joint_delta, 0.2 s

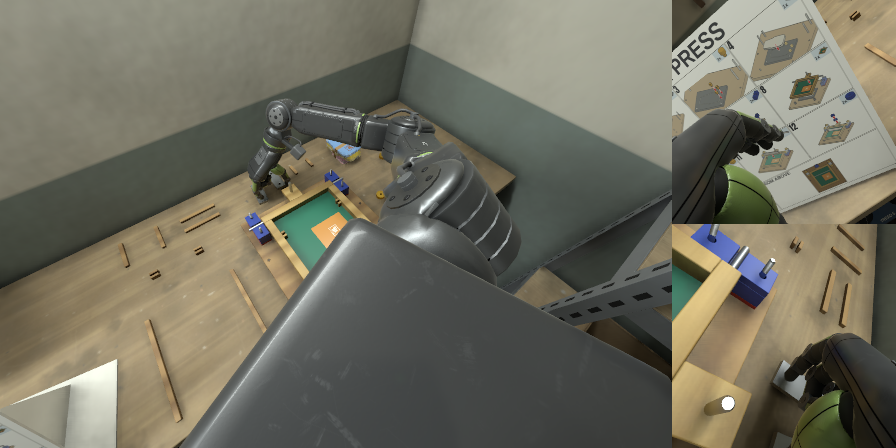R joints 36 58 -39 82 89 -70 -56, 470 -361 826, -5 -12 -99, 44 89 -13, 48, tips 15 3 124, 14 89 125, 6 43 74, -10 40 66, -22 39 60. L joints -15 52 36 132 74 -88 -5, 331 357 969, -1 -1 -100, -91 42 0, 96, tips 15 12 123, 21 -106 124, 4 -106 125, -13 -107 122, -28 -104 102. Torso joints 428. Base. Head -57 57. Camera 58 -58 1384, 29 -45 -84, -84 -54 0

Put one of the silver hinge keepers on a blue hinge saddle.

R484507496538491509530501t500500500i502503500m500500500l500500500 L501501500500500500500500 B500500500 E500499
